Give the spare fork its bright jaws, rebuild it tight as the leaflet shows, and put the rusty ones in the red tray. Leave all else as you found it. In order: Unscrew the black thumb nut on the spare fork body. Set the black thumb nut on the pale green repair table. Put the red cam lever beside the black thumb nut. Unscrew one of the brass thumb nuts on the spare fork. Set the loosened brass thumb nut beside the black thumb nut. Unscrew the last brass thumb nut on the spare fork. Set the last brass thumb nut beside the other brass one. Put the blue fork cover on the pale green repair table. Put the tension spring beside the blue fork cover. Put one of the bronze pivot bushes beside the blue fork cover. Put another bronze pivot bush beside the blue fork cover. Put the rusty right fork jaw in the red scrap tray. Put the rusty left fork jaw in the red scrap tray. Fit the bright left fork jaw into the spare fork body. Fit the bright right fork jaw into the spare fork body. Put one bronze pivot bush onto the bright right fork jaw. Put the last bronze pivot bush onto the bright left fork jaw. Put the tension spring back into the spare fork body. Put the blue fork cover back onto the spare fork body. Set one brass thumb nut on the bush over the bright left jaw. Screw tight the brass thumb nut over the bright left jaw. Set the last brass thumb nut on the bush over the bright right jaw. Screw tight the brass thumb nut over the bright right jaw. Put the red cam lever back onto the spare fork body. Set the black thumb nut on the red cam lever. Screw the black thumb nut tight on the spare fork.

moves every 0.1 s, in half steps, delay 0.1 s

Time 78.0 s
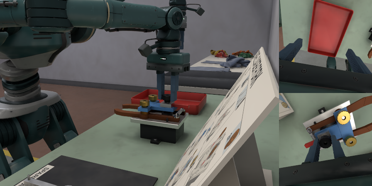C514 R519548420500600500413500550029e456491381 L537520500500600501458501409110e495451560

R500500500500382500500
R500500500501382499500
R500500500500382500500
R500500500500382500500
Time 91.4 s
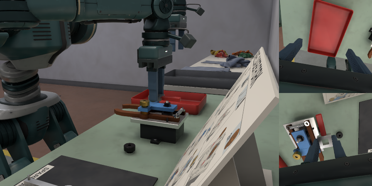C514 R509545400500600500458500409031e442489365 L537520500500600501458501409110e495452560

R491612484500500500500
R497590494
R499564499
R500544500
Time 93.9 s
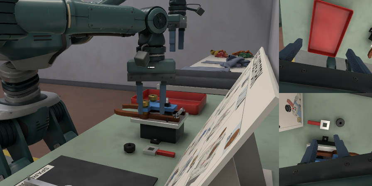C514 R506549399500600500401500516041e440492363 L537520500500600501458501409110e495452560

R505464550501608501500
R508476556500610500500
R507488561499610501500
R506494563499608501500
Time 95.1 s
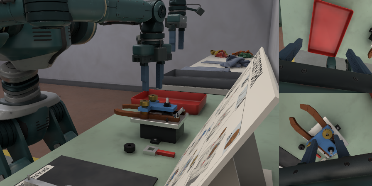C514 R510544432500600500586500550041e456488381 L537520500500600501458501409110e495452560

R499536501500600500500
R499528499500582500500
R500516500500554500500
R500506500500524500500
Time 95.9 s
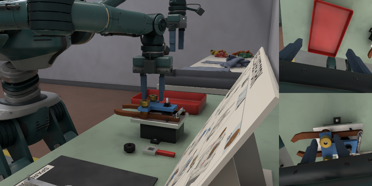C514 R510552434500600500595500469041e456492381 L537520500500600501458501409110e495452560

hold
hold
hold
hold
R499500501500492500500
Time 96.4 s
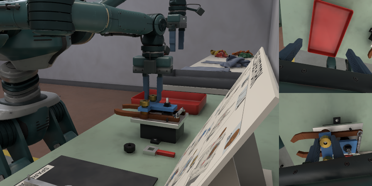C514 R510552433500600500595500469027e456492381 L537520500500600501458501409110e495452560

R499500501500450500490
R499500501500404500500
R499500501501384499500
R499500501501382499500
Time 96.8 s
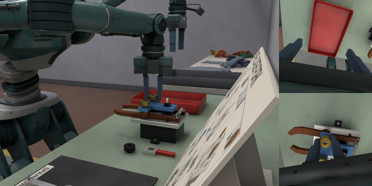C514 R510552433500600500600500505027e456492382 L537520500500600501458501409110e495452560

R499500501500380500500
R499500501500380500500
R497500500500380500500
R497500500500380500500
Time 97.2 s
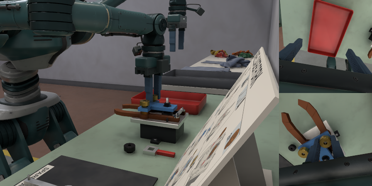C514 R510552434500600500559500581027e456492382 L537520500500600501458501409110e495452560

R497500500503380500500
R497500500503380500500
R497500500500382500500
R497500500500382500500
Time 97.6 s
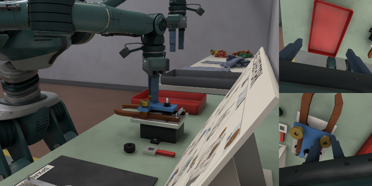C514 R510552434500600500474500597027e456492382 L537520500500600501458501409110e495452560

R499500499500380500500
R499500499500380500500e500494500
R499500499500380500500
R499500499500380500500
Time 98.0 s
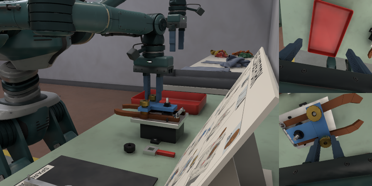C514 R510552434500600500409500541027e456492382 L537520500500600501458501409110e495452560

R499500499503380500500
R500500497503382500500
R500500497500382500500
R500500497499382499500
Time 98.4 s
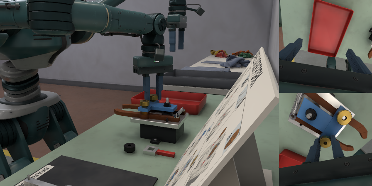C514 R510552434500600501411500454027e456492382 L537520500500600501458501409110e495451560

R501500499500382500500
R501500499501382499500
R501500499501382499500
R501500499501390499500
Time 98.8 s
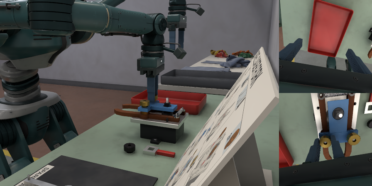C514 R510552434500600500480500402027e456492382 L537520500500600501458501409110e495451560

R503500500501432499500
R503500500501476499500
hold
hold
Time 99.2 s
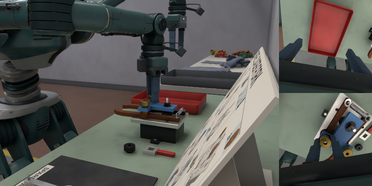C514 R510552434500600500532500405027e456492382 L537520500500600501458501409110e495451560

R503500500500550500510
R503500500500600500500
R503500500500618500500
R503500500499620499500
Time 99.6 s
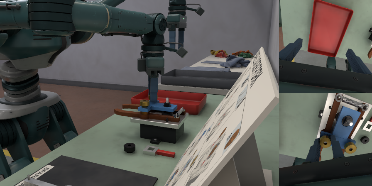C514 R510552434499600500498500400027e456492382 L537520500500600501458501409110e495451560

R501500499499622499500
R501500499500622500500
R500500500500620500500e503492500
R500500500500618500500
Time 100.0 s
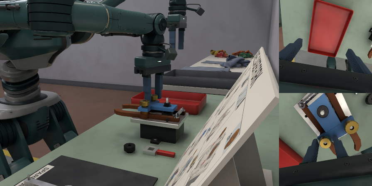C514 R510552434500600500420500440037e456492382 L537520500500600501458501409110e495451560

R499498501500618500500
R500498500499618501500
R500500500499618501500
R500502500500618500500
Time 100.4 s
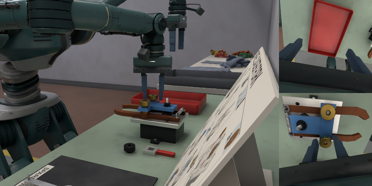C514 R510552434500600500403500524037e456491382 L537520500500600501458501409110e495452560

R500502500500618500500
R500500500500618500500
R500500500500618500500
R500500500499618501500
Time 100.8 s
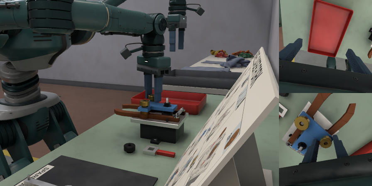C514 R510552434500600500458500591037e456491382 L537520500500600501458501409110e495452560

R500500500499618501500
R500500500500618500500
R500500500500618500500
R500500500500618500500
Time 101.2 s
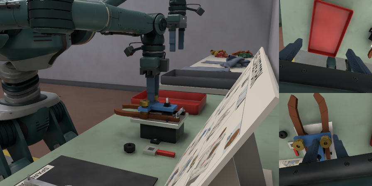C514 R510552434500600500544500590037e456491382 L537520500500600501458501409110e495452560

R500500500499618501500
R500500500499618501500
R501500501500618500500
R500500500500610500500
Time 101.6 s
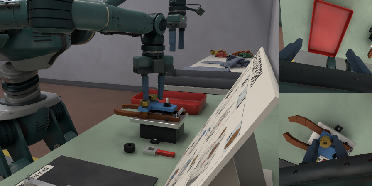C514 R510552434500600500597500522037e456491382 L537520500500600501458501409110e495452560

R500500500500570500500
hold
hold
hold
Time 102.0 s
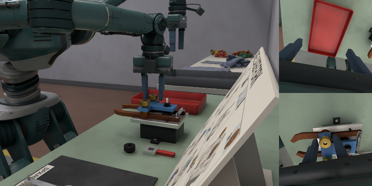C514 R510552434500600500595500470037e456491382 L537520500500600501458501409110e495452560

R500500500500500500483
hold
hold
hold
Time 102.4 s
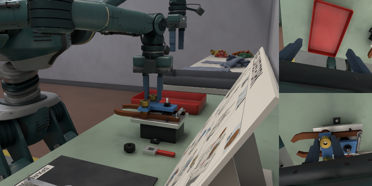C514 R510552434500600500595500470028e456491382 L537520500500600501458501409110e495452560

R500500500500474500500
R500500500500426500500
R500500500500392500490
R500500500500384500500
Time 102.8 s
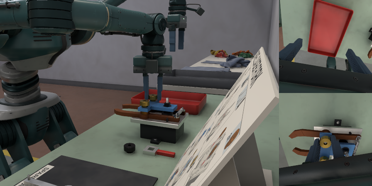C514 R510552434500600500600500495027e456491382 L537520500500600501458501409110e495452560

R500500500500382500500
R500500500501382499500
R500500500501382499500
R500500500501382499500
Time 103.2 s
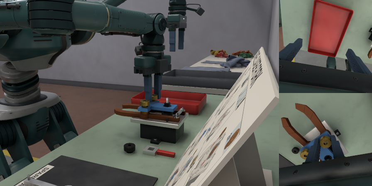C514 R510552434500600500567500574027e456492382 L537520500500600501458501409110e495452560

R500500500503382500500
R500500500503382500500
R500500500501382499500
R500500500501380499500
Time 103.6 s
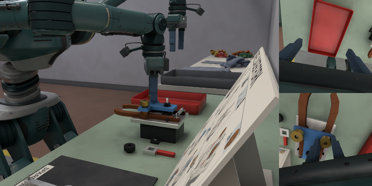C514 R510552434500600500485500599027e456492382 L537520500500600501458501409110e495452560

R500500500503380500500
R500500500501382501500
R500498500501382501500
R500498500501382501500
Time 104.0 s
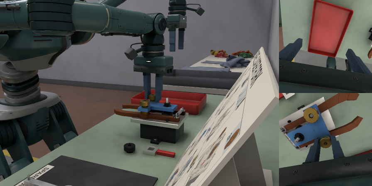C514 R510552434500600500413500550027e456492382 L537520500500600501458501409110e495452560

R500498500501382501500e500492500
R500498500503382500500
R500498500501382501500
R500498500500382500500
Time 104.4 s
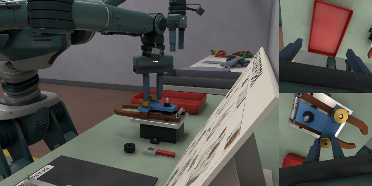C514 R510552434500600500407500464027e456491382 L537520500500600501458501409110e495452560

R500498500501382499500
R500498500501382499500
R500498500501382499500
R500498500501382499500
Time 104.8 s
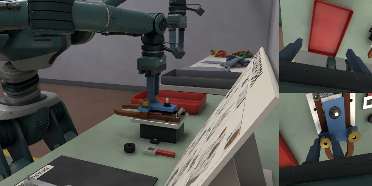C514 R510552434500600500469500405027e456492382 L537520500500600501458501409110e495452560

R500500500501408499500
R500500500501454499500
hold
hold
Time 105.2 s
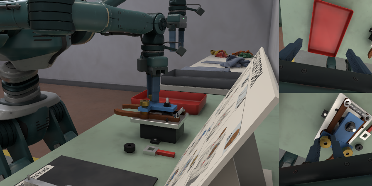C514 R510551434500600500532500405027e456492382 L537520500500600501458501409110e495452560

R500500500501550501510
R500500500501600501500
R500500500500618500500
R500500500500618500500
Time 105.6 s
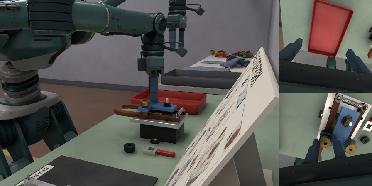C514 R510551434500600500497500400036e456492382 L537520500500600501458501409110e495452560

R500500500499618501500
R500500500499618501500
R500500500500618500500
R500500500500618500500
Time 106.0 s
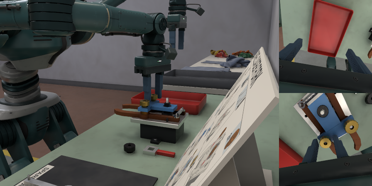C514 R510551434500600500420499440037e456492382 L537520500500600501458501409110e495452560

R500500500500618500500
R500500500500618500500e501490499
R500500500500618500500
R500498500499618501500
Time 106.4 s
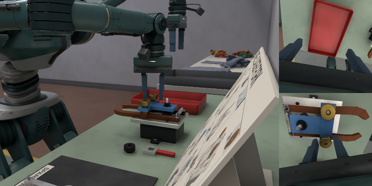C514 R510552434500600500403500524037e456492382 L537520500500600501458501409110e495452560

R500500500499618501500
R500500500499618501500
R500500500500618500500
R500500500500618500500
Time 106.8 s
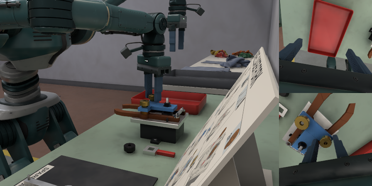C514 R510551434500600500458500591037e456491382 L537520500500600501458501409110e495452560

R500500500499618501500
R500500500499618501500
R500500500499618501500
R500500500500618500500
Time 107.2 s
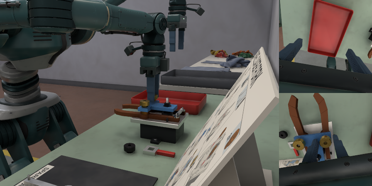C514 R510551434500600500544500590037e456491382 L537520500500600501458501409110e495452560

R500500500500618500500
R500500500499618501500
R500500500499618501500
R500500500499610501500
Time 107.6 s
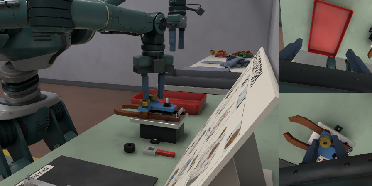C514 R510551434500600500597500522037e456491382 L537520500500600501458501409110e495452560

R500500500500570500500
hold
hold
hold
